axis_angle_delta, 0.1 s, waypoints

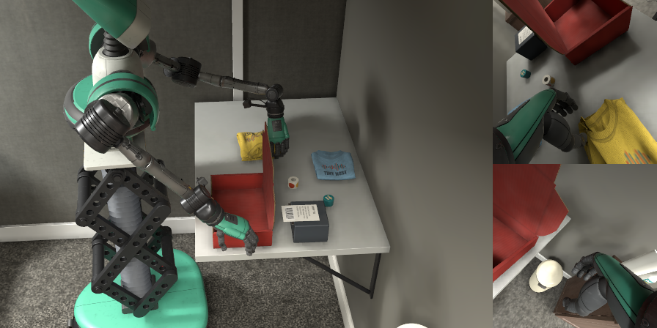R 286 -458 159, 0 0 -100, 100 -10 0, 50, tips 15 14 125, 21 79 125, 4 79 125, -13 80 121, -28 82 109. L 519 121 54, 0 34 -94, 0 94 34, 49, tips 15 -15 124, 21 -78 125, 4 -78 125, -13 -79 121, -27 -81 109. Base. Camera 87 -1654 1381, 15 78 -61, 98 -19 0

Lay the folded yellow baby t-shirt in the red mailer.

right position: 0.0 0.1 0.0; gripper: 5.0; thumb: 0.0 0.0 0.0; index: 0.0 -0.1 0.0; middle: 0.0 0.0 0.0; little: 0.0 0.0 0.0
left position: -0.1 0.0 1.3; rotation: -1.00 0.02 0.07 4.0; gripper: 4.8; thumb: 0.0 0.0 0.0; index: 0.0 -0.1 0.0; middle: 0.0 0.0 0.0; ring: 0.0 0.1 0.0; little: 0.0 0.0 0.0
base: 0.0 0.0 0.0
